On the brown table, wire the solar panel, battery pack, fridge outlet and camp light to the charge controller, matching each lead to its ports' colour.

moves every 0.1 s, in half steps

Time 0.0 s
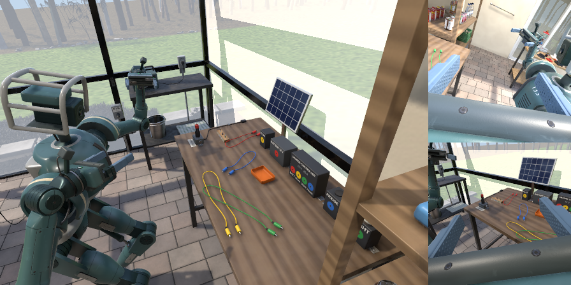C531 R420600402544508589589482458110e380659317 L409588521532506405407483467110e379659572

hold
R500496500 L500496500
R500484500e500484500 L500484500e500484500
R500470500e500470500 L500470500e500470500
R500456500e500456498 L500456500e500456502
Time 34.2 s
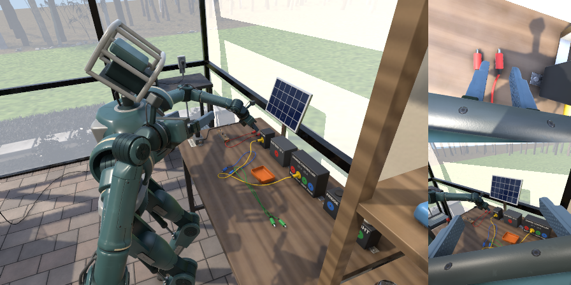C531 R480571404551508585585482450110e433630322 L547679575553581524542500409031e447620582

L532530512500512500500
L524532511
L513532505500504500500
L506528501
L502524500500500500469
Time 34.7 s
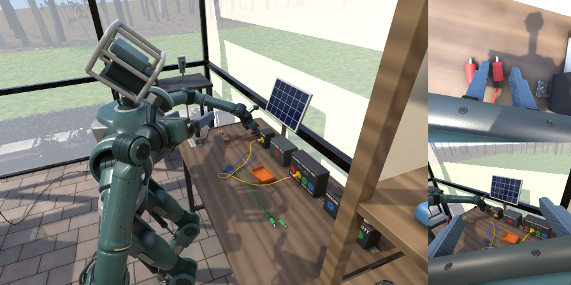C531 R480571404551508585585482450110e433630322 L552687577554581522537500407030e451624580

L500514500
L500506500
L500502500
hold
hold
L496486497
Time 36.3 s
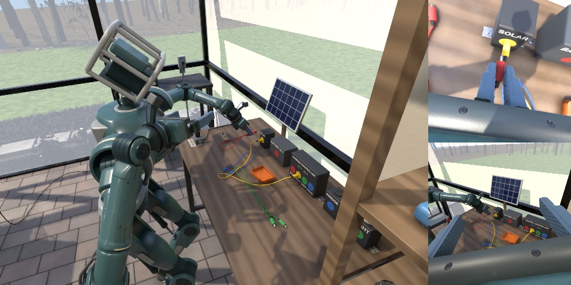C531 R480571404551508585585482450110e433630322 L536667540558580513536489407013e446619583

L524496393494500499500
L532508394493502497500
L534516396493502497500
L529528400494502497500
L529536410494502497500
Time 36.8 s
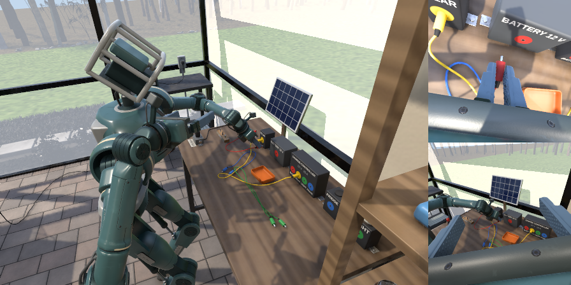C531 R480571404552508585585482450110e433630322 L544671513560580508534484407013e465630570

L538540438494502497500
L548536470494500497500
L546528494
L535520507496502499500e508500491
L519510508e502494500
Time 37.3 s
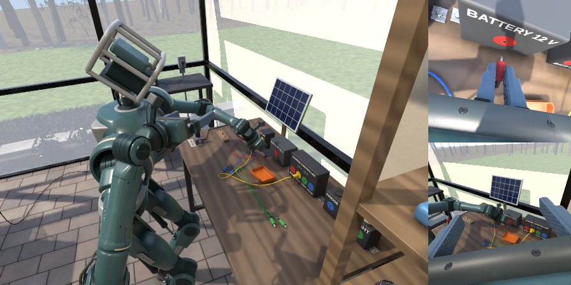C531 R480571404551508585585482450110e433630322 L554679508561579504534479408013e472635562

L507502505
hold
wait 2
L504498501
L508498501
L512498502
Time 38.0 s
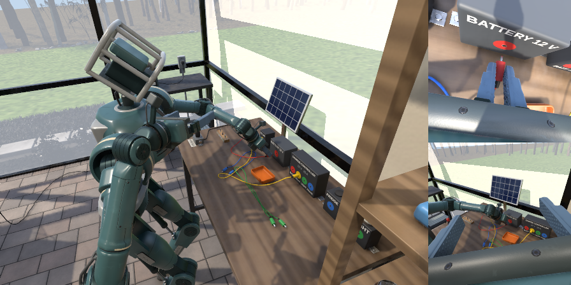C531 R480571404551508585585482450110e433630322 L555679508561579504533479408013e472635562

L511498504
L511498504
L509498504
L510500502
L509500504
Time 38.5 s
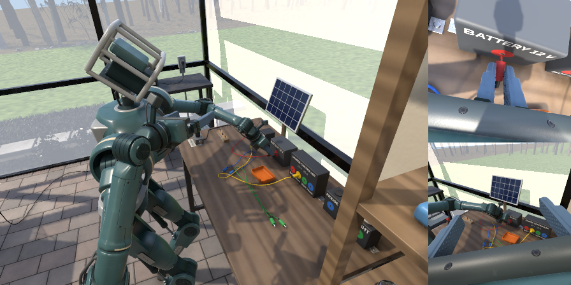C531 R480571404551508585585482450110e433630322 L558678509561579504533479408013e473634561

L511500504500498498500
L511500506
L511498506
L513498508503498496500
L516498511
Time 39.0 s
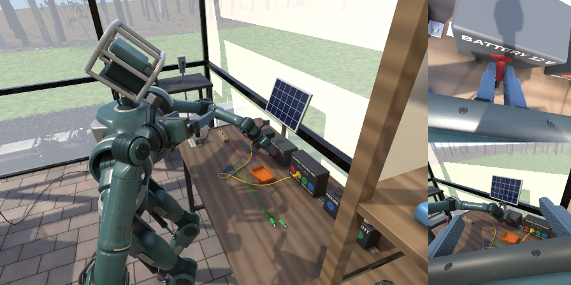C531 R480571404551508585585482450110e433630322 L560678510561579505534479408013e474634560

L518496513
L520496514501498494500
L524496515
L520496514
hold
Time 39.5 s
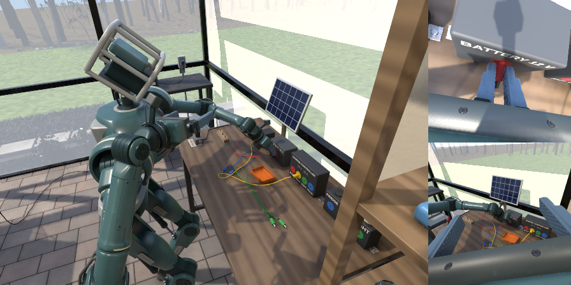C531 R480571404551508585585482450110e433630322 L561678510561579504534479408013e474634560

hold
L507498505502498498500
L500500500500500500500
L498500498
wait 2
L498500500
hold
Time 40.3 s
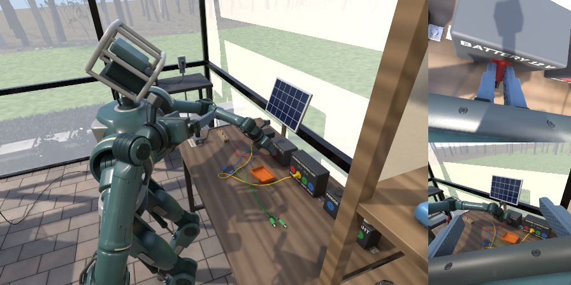C531 R480571404551508585585482450110e433630322 L561678510562579505534479408013e474635560

L498500500500500502515
hold
L498498500500500500500
hold
L494494499
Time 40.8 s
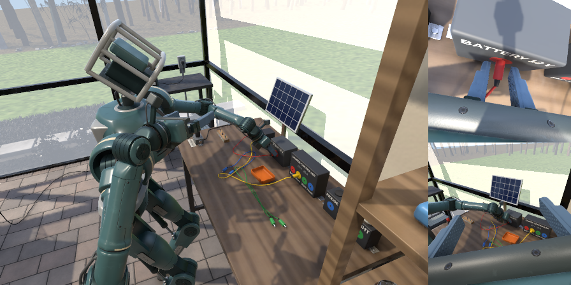C531 R480571404551508585585482450110e433630322 L561678510561579504534479408028e474634560

L486482499
L471464505
L453450514502498500500
L437452531504496501503
L431466554506492503500
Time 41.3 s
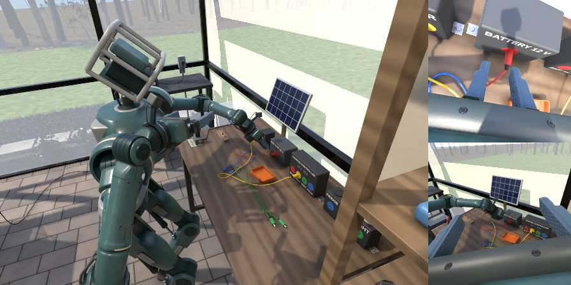C531 R480571404551508585585482450110e433630322 L549668514561579507535481408031e469631567

L433482577506490503500
L439490586505490505500
L444494591507490505500
L452496595507490503500e431456544
L459502600507490505500
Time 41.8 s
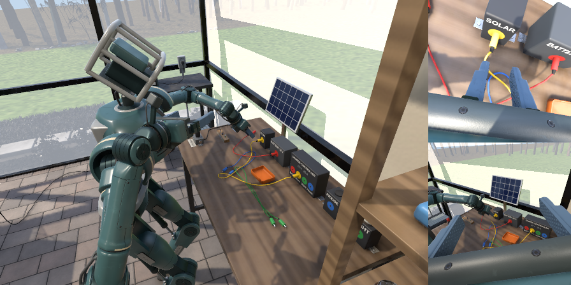C531 R480571404551508585585482450110e433630322 L534666538557580517544488411031e452622580

L470506604507490505500
L484512599507490505500
L499516593507490503500
L510520587507492503500
L519526583507492505500
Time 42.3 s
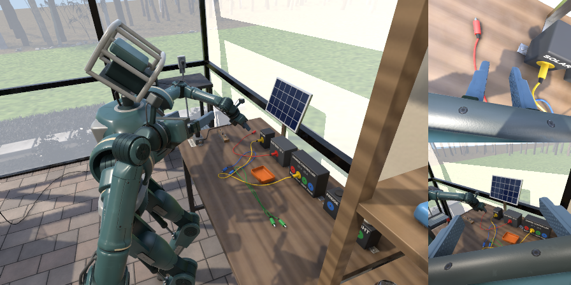C531 R480571404551508585585482450110e433630322 L533670563552581527552495415031e440616585

L526528578505492505500
L529528573506492503500
L525524562506492503500
L520518546
L513510529502496500500
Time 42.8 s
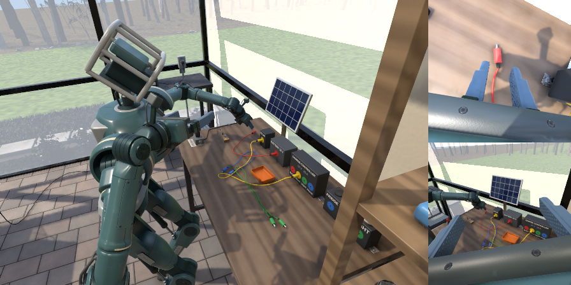C531 R480571404551508585585482450110e433630322 L539676579548581533557500418031e443618584

hold
hold
hold
L503502505500494500500
L509506508500488500500
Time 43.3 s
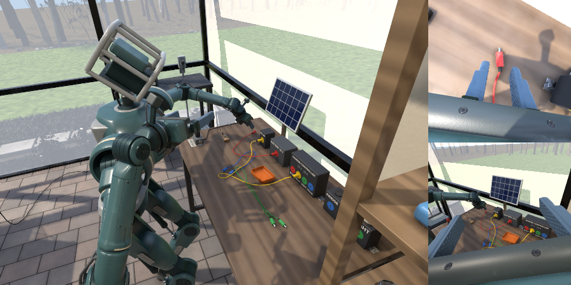C531 R480571404551508585585482450110e433630322 L540676581547581535560500420031e444619584

L518510512502478500500
L522514514502472498500
L520514512500472498500
L515516509500478500500
L509524506502488500500
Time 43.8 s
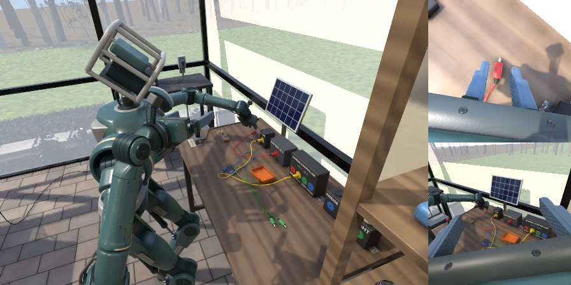C531 R480571404551508585585482450110e433630322 L545680583538581545576500435031e452624579

L506534503
L502536502
L500532500498500500469
L500522500
L500510500
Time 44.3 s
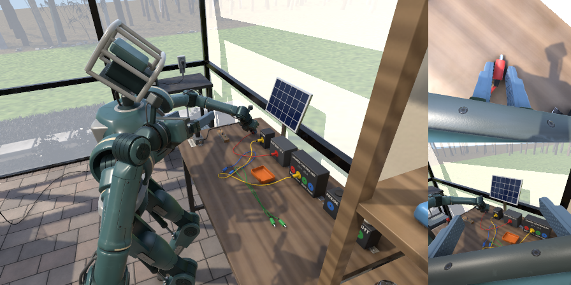C531 R480571404551508585585482450110e433630322 L545688584538581545576500435015e454627578

L500502500
hold
hold
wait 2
L496484497e497486506
L491464492500502498500
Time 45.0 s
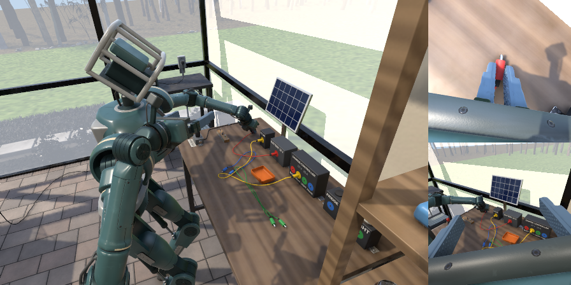C531 R480571404551508585585482450110e433630322 L545686583538581545576500435013e453626578

L480442474498506498500
L470434454496510497500
L464438430496512497500
L466452410497512495500
L472468397495512495500
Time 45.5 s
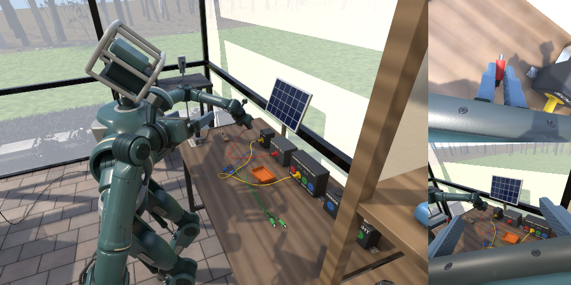C531 R480571404551508585585482450110e433630322 L537671567545580539569496428013e447620582

L475478392494512497500
L482482387494512497500
L491484386495512495500
L503488387495512495500e552520471
L513490386494512497500e564522461
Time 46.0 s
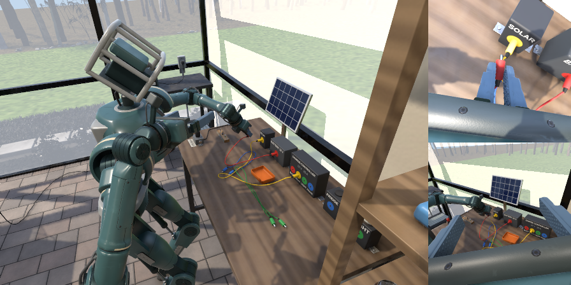C531 R480571404551508585585482450110e433630322 L534667537552580530561490421013e455624578

L523492386496514497500e570526452
L529498387496514497500e569528448
L537502391494512497500
L540504394494512497500
L541508392494514497500
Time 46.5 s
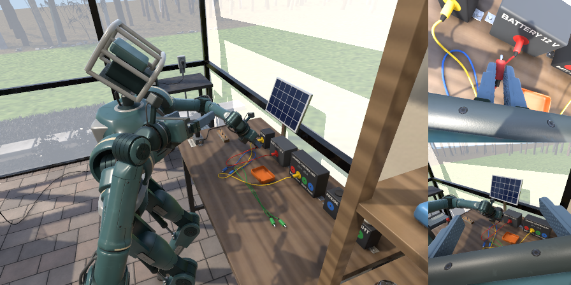C531 R480571404551508585585482450110e433630322 L543667508556580520551485415013e473631563

L541512392495514495500
L542516394495512495500
L544522396494512497500
L545526401494512497500
L545530409494512497500
